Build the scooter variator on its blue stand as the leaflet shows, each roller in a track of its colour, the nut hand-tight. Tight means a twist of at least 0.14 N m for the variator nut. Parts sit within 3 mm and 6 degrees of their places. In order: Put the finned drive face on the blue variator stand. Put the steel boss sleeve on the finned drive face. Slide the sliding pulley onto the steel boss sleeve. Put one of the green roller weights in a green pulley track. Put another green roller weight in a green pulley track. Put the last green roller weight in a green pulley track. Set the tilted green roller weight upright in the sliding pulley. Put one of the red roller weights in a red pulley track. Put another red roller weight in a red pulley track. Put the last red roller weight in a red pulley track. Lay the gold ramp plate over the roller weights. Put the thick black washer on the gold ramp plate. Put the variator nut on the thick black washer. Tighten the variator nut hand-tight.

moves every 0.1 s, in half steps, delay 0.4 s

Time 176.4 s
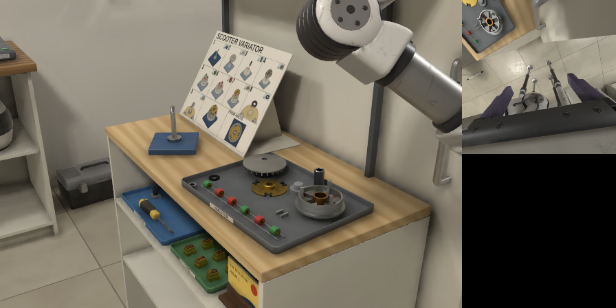C524 R611550455499600500594501533110e536526421

hold
R500498500
Re502504502
Re506512501
Re508518500
Re511520502
Re513520501
Re513522501
Re513522501
Re511518502
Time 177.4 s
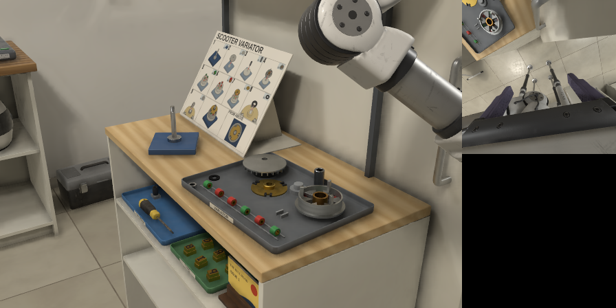C524 R611549455499600500594501533110e537528421

R500502498e508514500
Re504510501
R500502500
hold
hold
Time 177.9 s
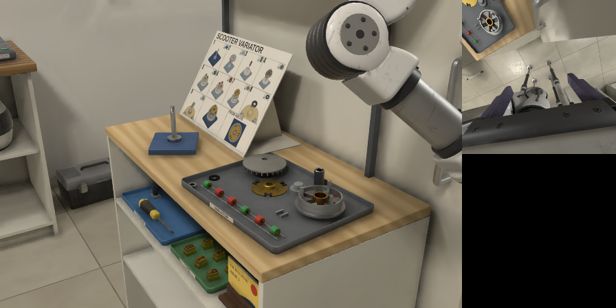C524 R611549455499600500594501533110e540534421

hold
hold
B500502499
B500506499
B499510498
B499514497
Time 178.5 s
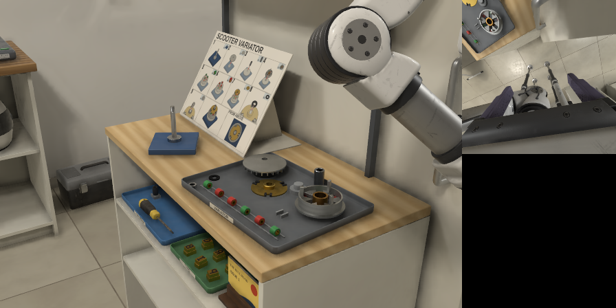C524 R611550455499600500594501533110e540535421

B499517496
B499521495
B499524494
B498527493
B498530493
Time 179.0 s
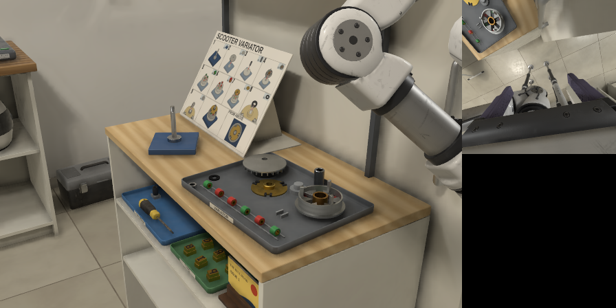C524 R608550453499600500595501532110e537535420

B498533492
B498536492
B498538491
B498540490
B498542490
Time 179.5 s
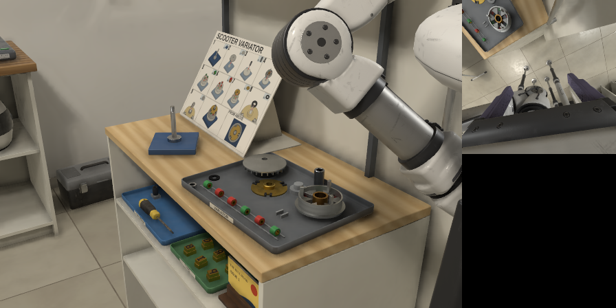C524 R597550448499600500595501530110e527535418

B498544490
B498545489
B497546489
B497547489
B497548489
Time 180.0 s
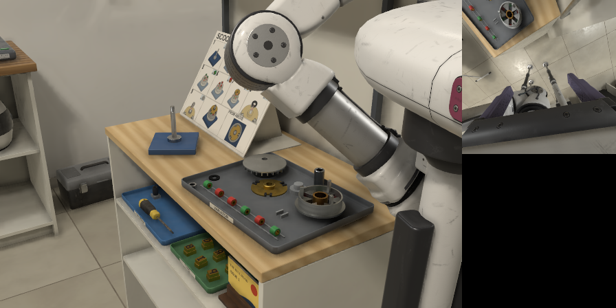C524 R582550442499600500596501527110e511535414

B498548488
B498547489
B498547489
B497546489
B497545489
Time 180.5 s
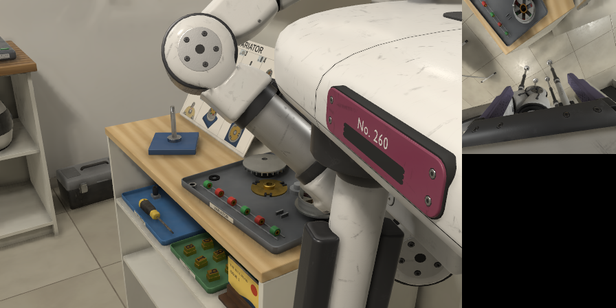C524 R563550435499600500597501523110e491535410

B498543490
B498542490
B498540490
B498538491
B498535492
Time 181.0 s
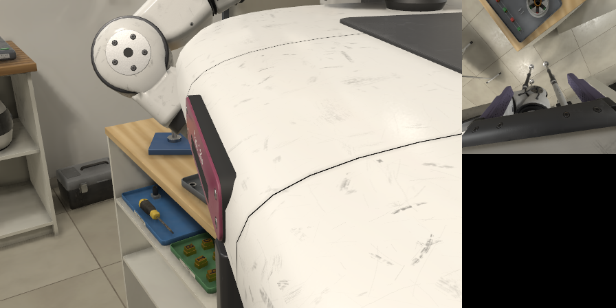C524 R544550429499600500598501519110e471535406

B498533492
B498530493
B498527494
B499523495
B499520495
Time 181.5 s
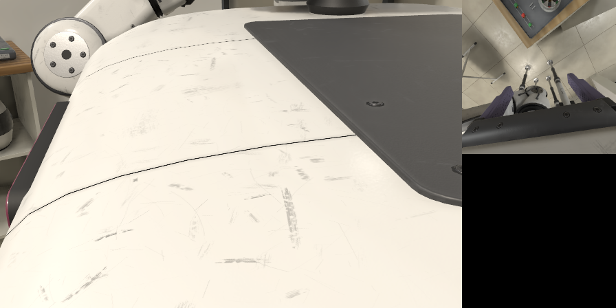C524 R528550425499600500599501516110e454535404

B499516496
B499513497
B500509498
B500505498
B500503499
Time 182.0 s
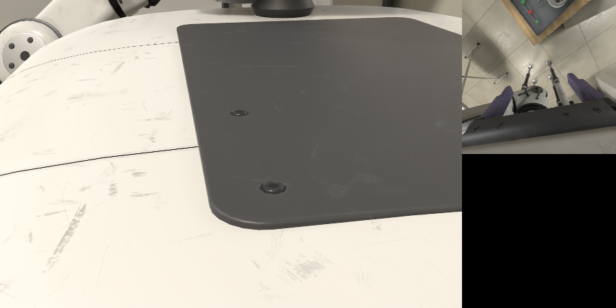C524 R518550422499600500599501514110e443535403

B502504499
B506507498
B510512496
B514517495
B517521494
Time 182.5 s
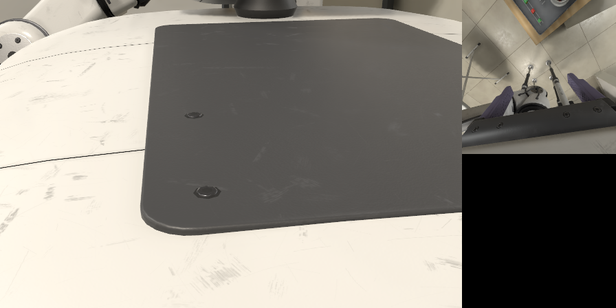C524 R515550421499600500599501514110e439535403

B520525493
B523529491
B527533490
B529536489
B531538488
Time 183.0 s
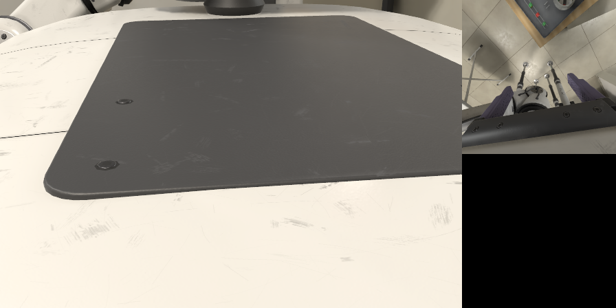C524 R508550427499600500599501512110e433535408

B533540488
B535542487
B536544487
B537546486
B538546486
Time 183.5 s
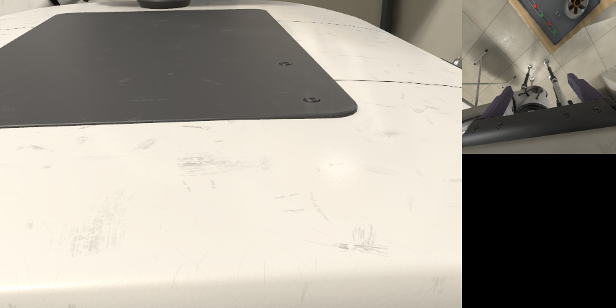C524 R493550439499600500600501508110e418535423

B538546486
B538546486
B537545486
B536544486
B534542487
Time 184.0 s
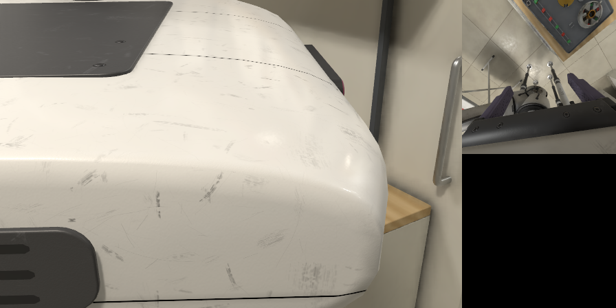C524 R474550456499600500600501503110e398535443

B533540488
B531538489
B529535490
B526532490
B523528491
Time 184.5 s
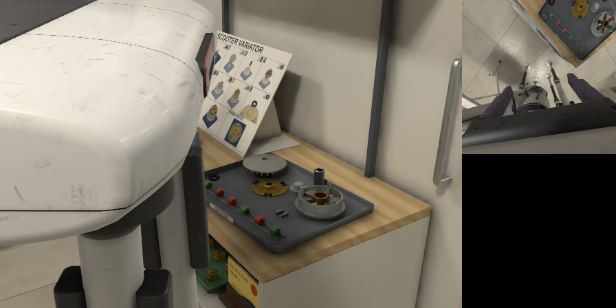C524 R456550474499600500600501498110e380535465

B519524492
B516520494
B513516496
B509512497
B505507498
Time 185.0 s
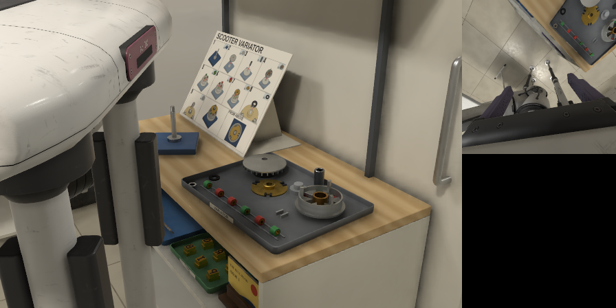C524 R443550487499600500600501495110e366535482

hold
hold
hold
hold
R514514509500502500500
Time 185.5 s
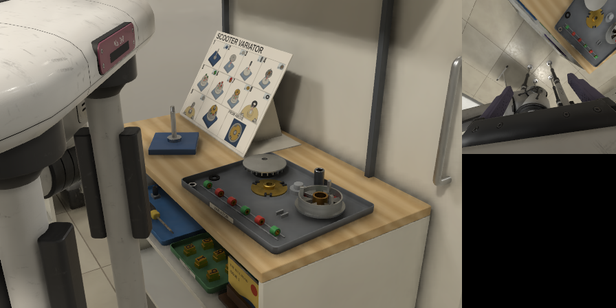C524 R438550492499600500600501494110e360535489

R535528519500504500500
R556546530500508500500
R570558537500508500500
R577566542500510500500e552510574
R580568543500510498500e565536606
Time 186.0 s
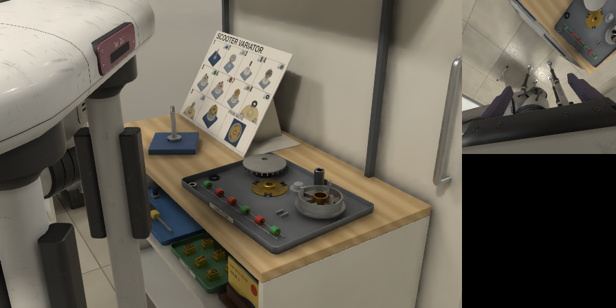C524 R440551493499600500600501493110e361535490

R582568545500512498500e573550613
R582568545502510498500e579556603
R582568543502510498500e576546581
R583568543502510498500e569530558
R582568545500510498500
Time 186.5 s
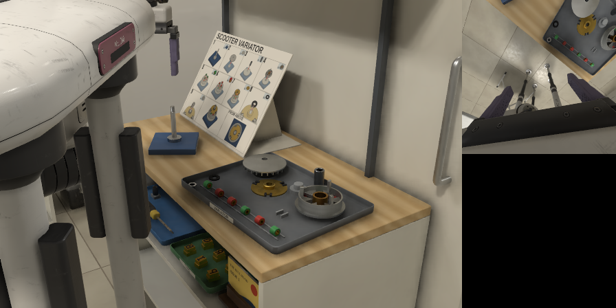C524 R458567503499600499599501485110e372537506

R582568545500510498500
R582568545502512498500
R582568545502512498500
R582568545502510498500
R582568547502510498500
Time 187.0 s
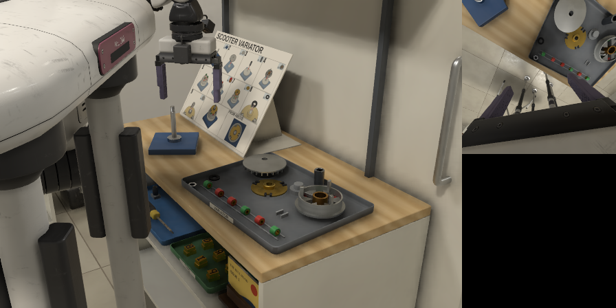C524 R479584514499600499597501475110e391546525

R582568545502510500500
R582568545500510500500
R580566543500510498500
R573560541502510498500
R557546532
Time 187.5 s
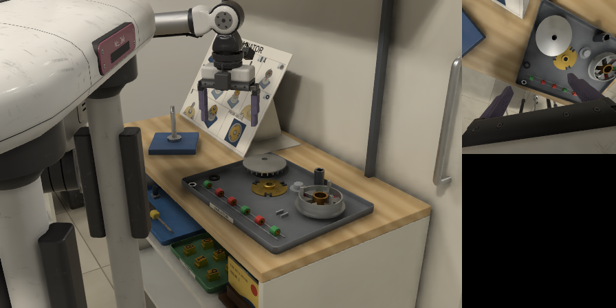C524 R500602526500600500594500466110e409554534

R540532522502504498500
R521516512
hold
hold
R500500500500500500500
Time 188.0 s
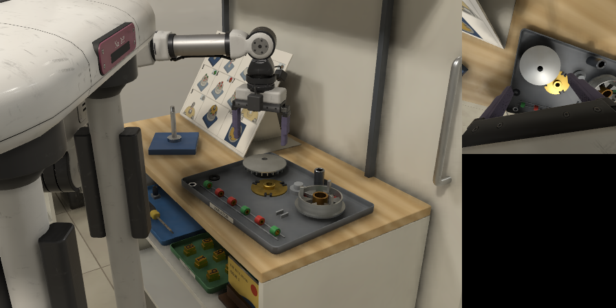C524 R517617535499600500591501459110e427562538

hold
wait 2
R498516502
R499532506
R499542506
R501542504
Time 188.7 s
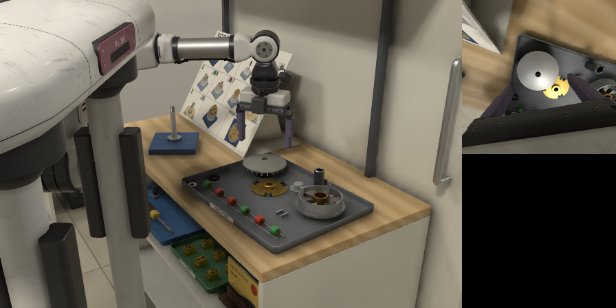C524 R519618536500600500591500458110e429564538

R500540502
R500538502
R500532502
R500526500
R500514500
